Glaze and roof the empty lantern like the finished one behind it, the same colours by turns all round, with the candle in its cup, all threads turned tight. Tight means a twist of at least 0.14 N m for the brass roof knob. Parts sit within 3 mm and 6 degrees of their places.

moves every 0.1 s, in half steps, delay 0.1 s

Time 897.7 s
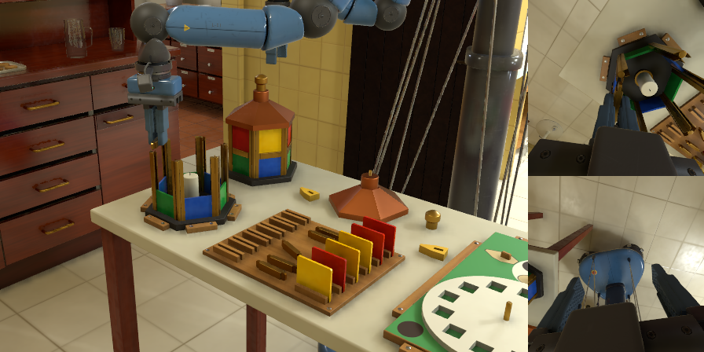C522 R510584671500600500532500595094e586549669 L448599531500600500598500480009e524537552

L502562498
L500572498
L502570498
L502552498
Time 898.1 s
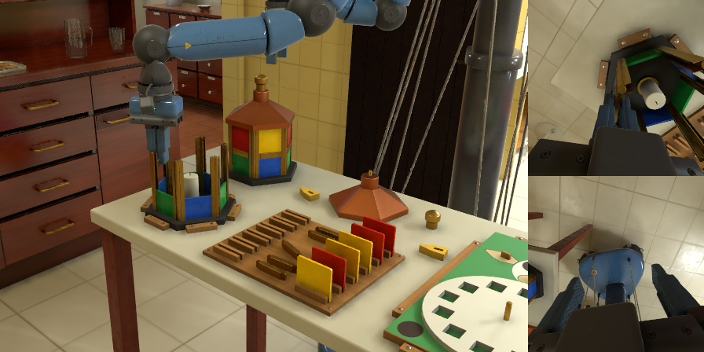C522 R510584671500600500532500595094e587549669 L448613531500600500598500480009e522535552

L502532498
hold
L502502498
hold
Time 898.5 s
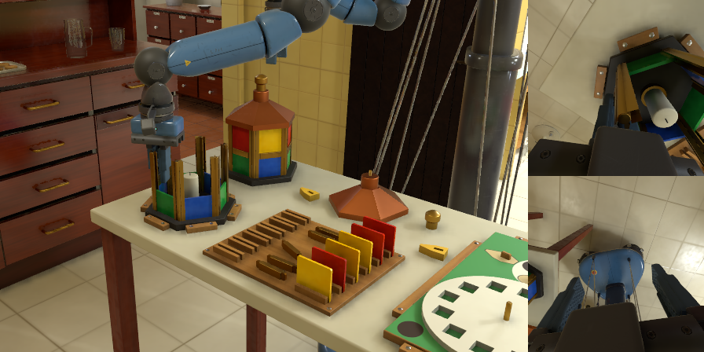C522 R510584671500600500532500595094e586549669 L448619531500600500598500480009e521534551

hold
L502500498500498500515
hold
hold
hold
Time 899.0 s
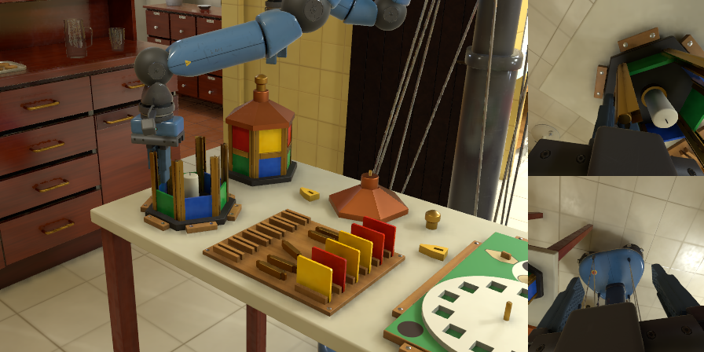C522 R510584671500600500532500595094e586549669 L448619531500600500598500481019e521534551

hold
hold
L500486502
L500466502
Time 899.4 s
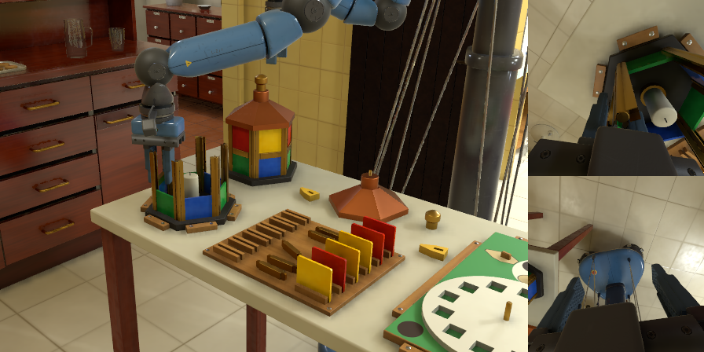C522 R510584671500600500531500595094e586549669 L448618531500600500598500481024e521534551

L500440500
L500414500
L502402498
L504400498
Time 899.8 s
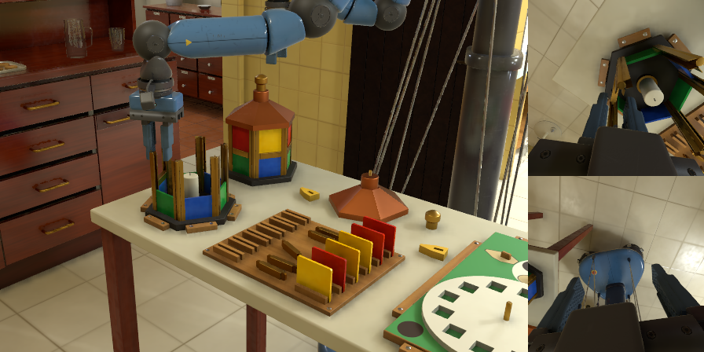C522 R510584671500600500532500595094e586549669 L448601531499600500598501481024e525537552

L518418487500498498500
L543448467500492498500
L563480450500486498500
L576508440500480498500
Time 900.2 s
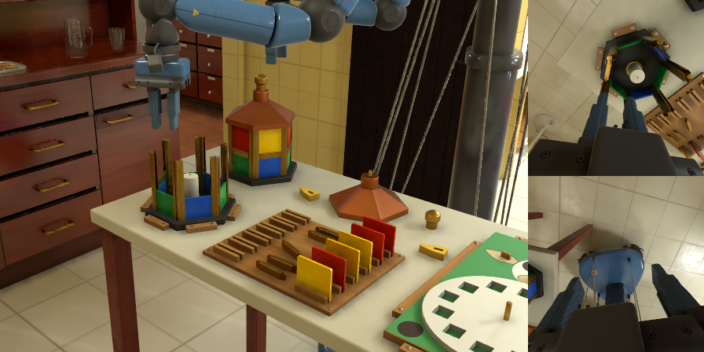C522 R510584671500600500532500595094e586549669 L456589524500600500599500486024e531540551

L580524438500476500500
L580528438500474500500
L578532440500472500500
L578536442500472498500
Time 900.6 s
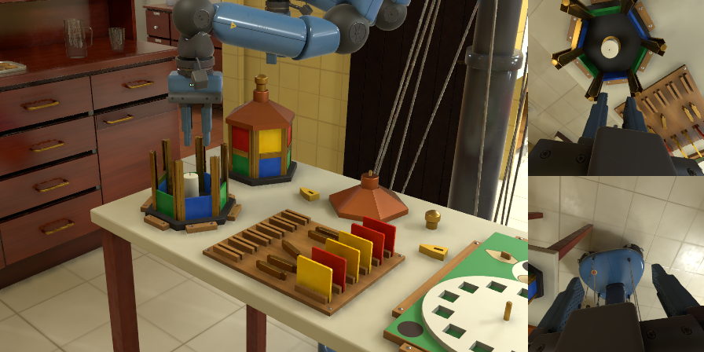C522 R510584671500600500532500595094e586549669 L473595511500600500600500506024e543545549

L576542444500472498500
L572548444498472500500
L570554446498474500500
L570556446500474500500
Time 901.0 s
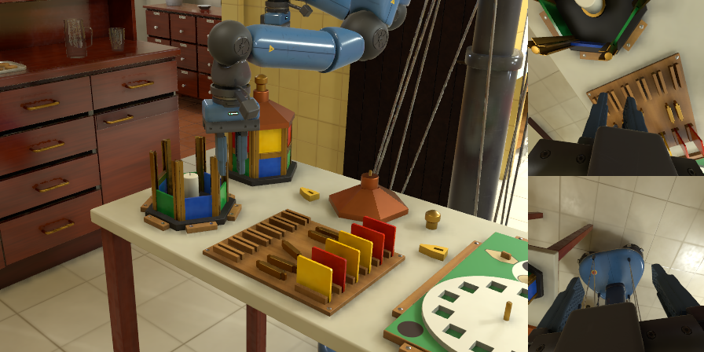C522 R510584671500600500532500595094e586549669 L487603500500600500597500524024e550547549

L568556448500476500500
L568558448498478500500
L567556450498482498500
L565554452500484498500
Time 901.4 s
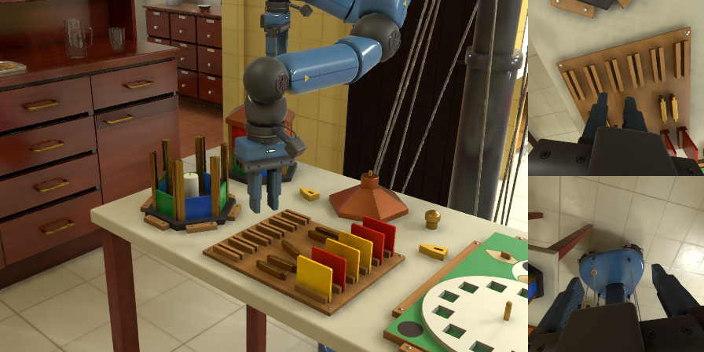C522 R510584671500600500532500595094e586549669 L504618487500600500591500542024e556548547

L553544458500488500500
L539532469498492500500
L523518483498496500500
hold
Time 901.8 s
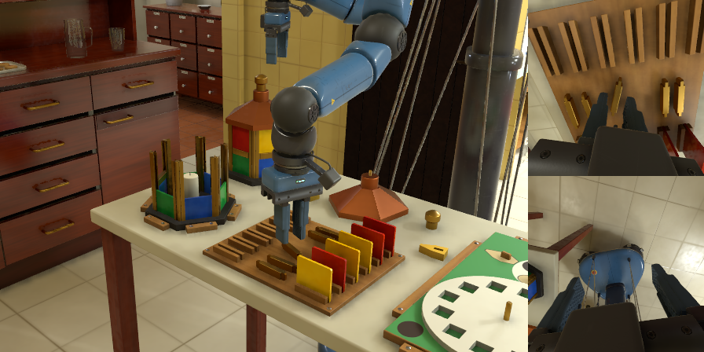C522 R510584671500600500532500595094e586549669 L513626480500600500587500548024e557547544

hold
hold
hold
L500512500
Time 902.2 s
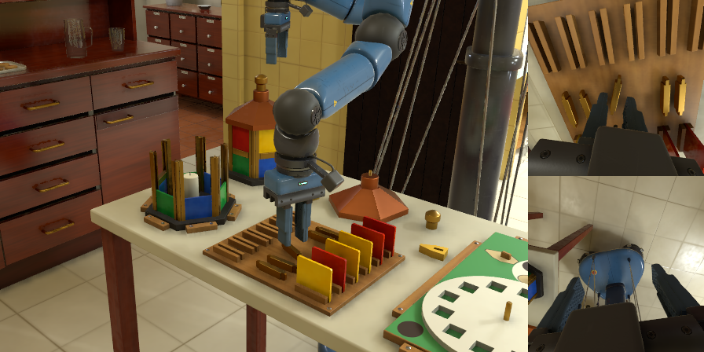C522 R510584671500600500532500595094e586549669 L513625480500600500588500548024e557547544

L500524498
L498526498
L498520500
L500512502
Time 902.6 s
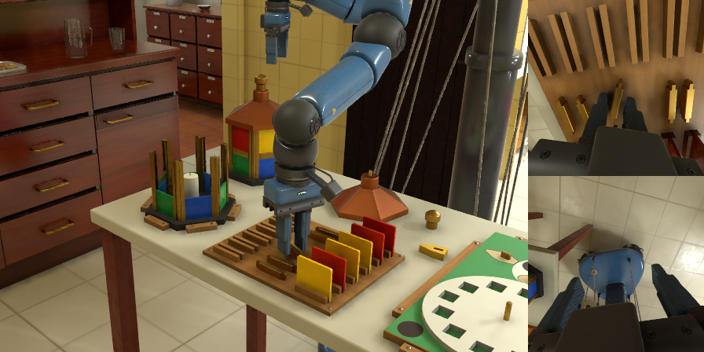C522 R510584671500600500532500595094e586549669 L513631480500600500588500548024e556547542

hold
hold
hold
L500500500500498500476
hold
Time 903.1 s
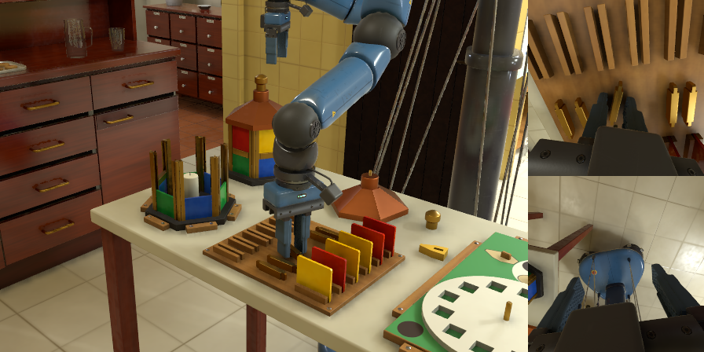C522 R510584671500600500532500595094e586549669 L513631480500600500587500549024e556547542

hold
hold
hold
hold
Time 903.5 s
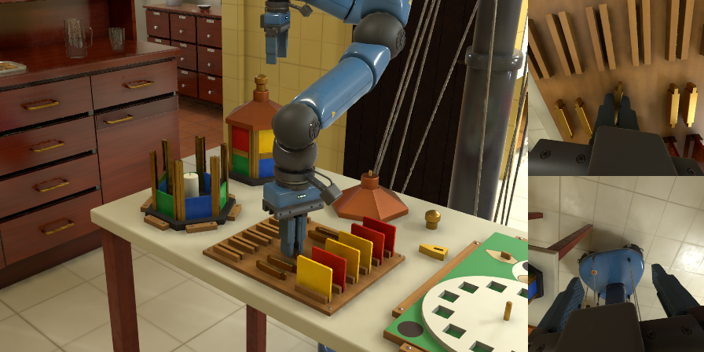C522 R510584671500600500532500595094e586549669 L513631480500600500587500549009e556547542

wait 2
L500494500
L500476500
L500454502500502500500
L490432514500504500500
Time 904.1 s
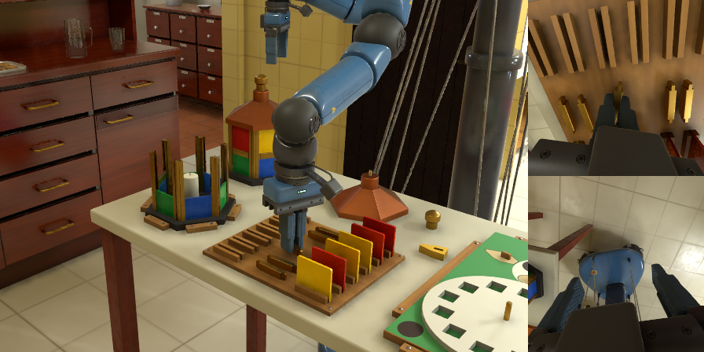C522 R510584671500600500532500595094e586549669 L513626480500600500587500549009e557547544

L477418529500508500500
L465426551500518500500
L452440565500526500500
L448454571502532500500
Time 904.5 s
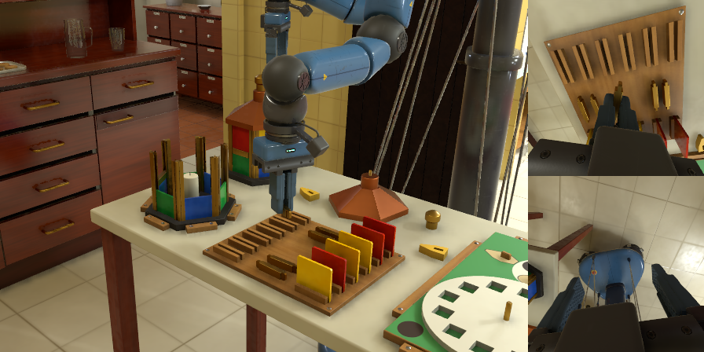C522 R510584671500600500532500595094e586549669 L506610490500600499593500538009e559549550

L448460569502536500500
L450466567502536500500
L450466565500536500500
L450464565500536500500
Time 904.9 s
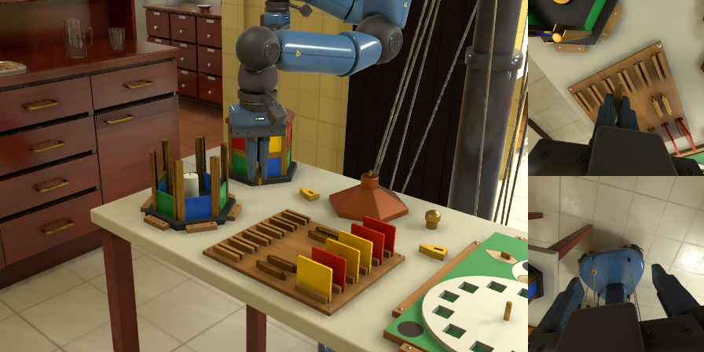C522 R510584671500600500532500595094e586549669 L495602504500600499599500511009e557549554

L450466567502534500500
L448472569502532500500
L448480569500530500500
L458490555500522500500
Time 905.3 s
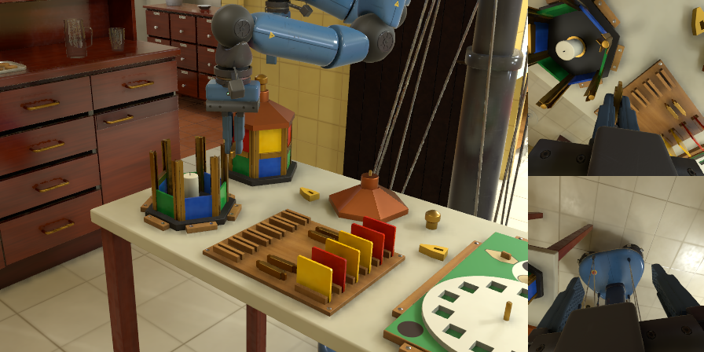C522 R510584671500600500532500595094e586549669 L485597518500600499599500489009e555549556

L473496537502512500500
L485500518
L496500504
hold
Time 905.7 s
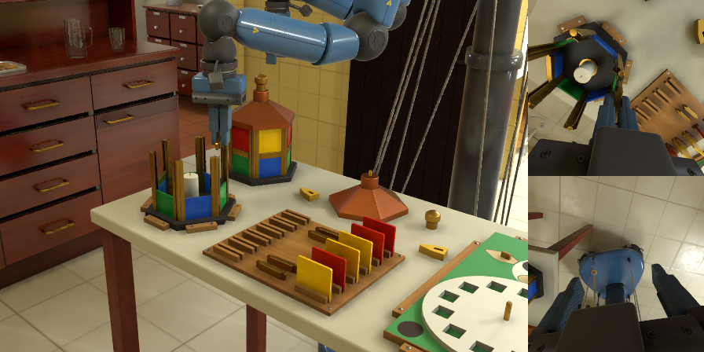C522 R510584671500600500532500595094e586549669 L479596525500600500598500481009e551549557

hold
hold
hold
L502508500500502500500
L502516498500504500500
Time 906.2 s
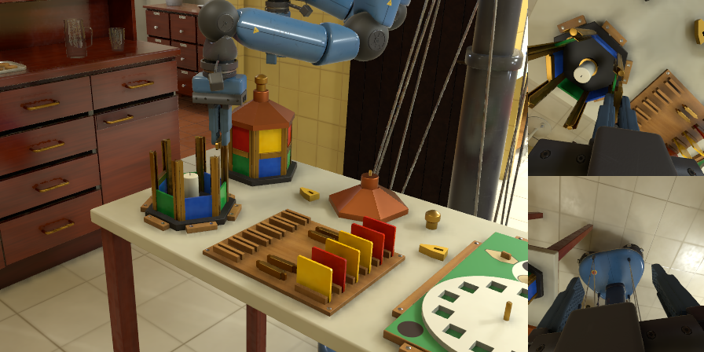C522 R510584671500600500532500595094e586549669 L479596524500600500598500481009e552549557

L502520498
L500522498
L500538500
L502558500
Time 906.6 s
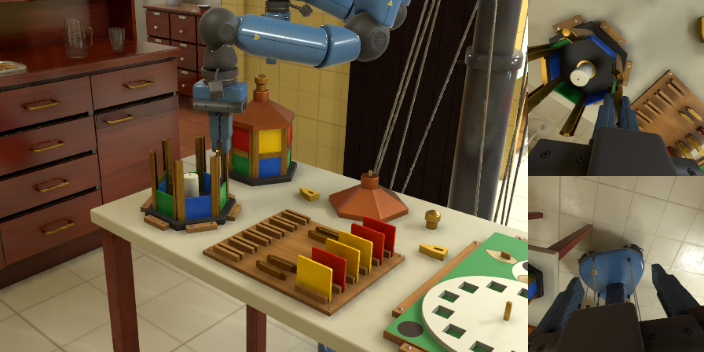C522 R510584671500600500532500595094e586549669 L480600524500600500598500480009e552549557

L500570498
L500570498
L500552500
L502532500
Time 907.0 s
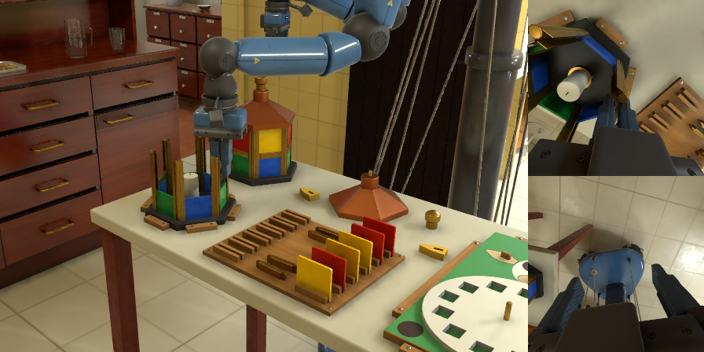C522 R510584671500600500532500595094e586549669 L480616524500600500598500480009e552549557

L502514500
hold
hold
L502500500500500500515
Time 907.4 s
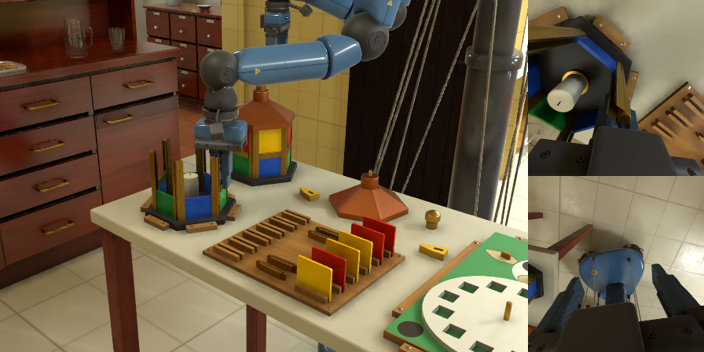C522 R510584671500600500532500595094e586549669 L480619524500600500598500480009e552549557

hold
hold
hold
L498486500
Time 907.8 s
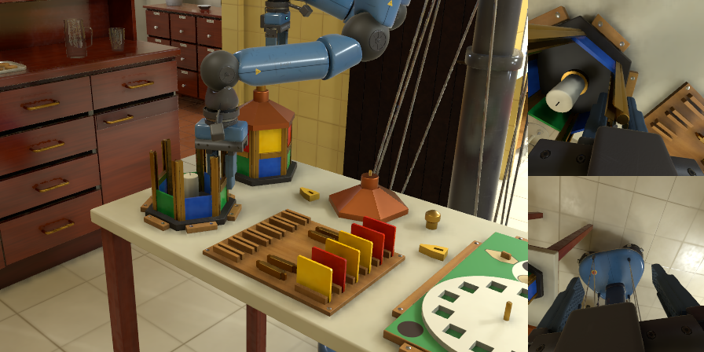C522 R510584671500600500532500595094e586549669 L480619524500600500598500480024e552549557

L498462500
L500434500
L500408500
L502400496500498500500
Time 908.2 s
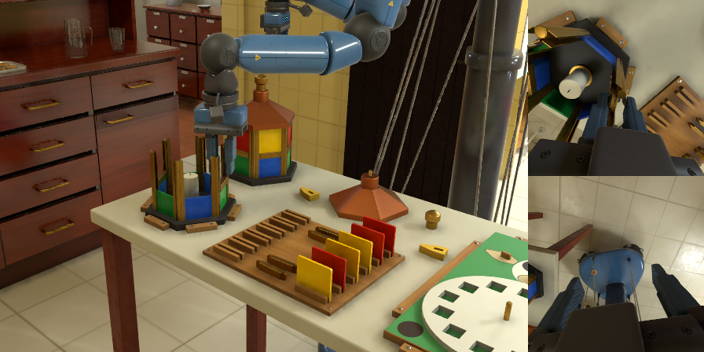C522 R510584671500600500532500595094e586549669 L480605524500600500598500480024e553549557

L506408488500496500500
L513442466500490500494
L522490441500480500500
L528526425500470498500
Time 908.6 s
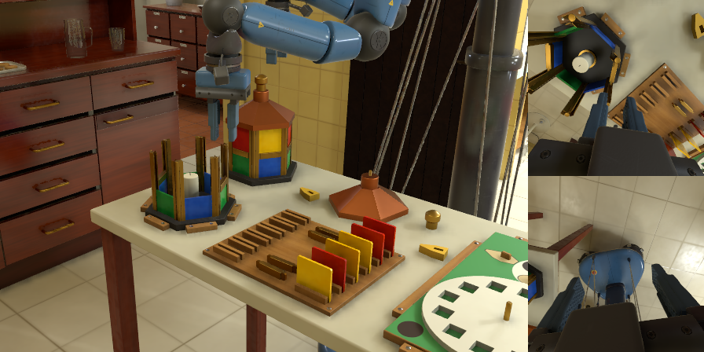C522 R510584671500600500532500595094e586549669 L483593517499600500599501488024e552548555

L530542421500464498500
L530544425500462500500
L528540433498462502500
L526538437498462500500
